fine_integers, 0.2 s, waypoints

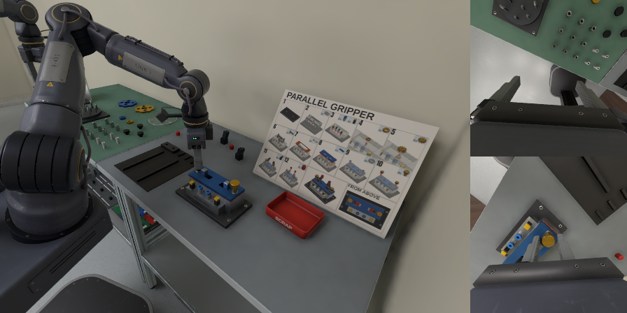R 351 -368 100, 0 0 -100, 88 48 0, 33. L 434 297 230, 0 0 -100, 0 -100 0, 110. Base. Camera -172 -666 494, 80 28 -53, 35 -94 4
35125,-36799,9969,16062,26949,-11,3339,43438,29712,22959,31413,-1,-41,11000,0,0,0

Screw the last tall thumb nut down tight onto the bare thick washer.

35095,-36785,10020,9024,30067,5,3439,43402,29630,23019,31418,-1,-19,11000,22,13,-2
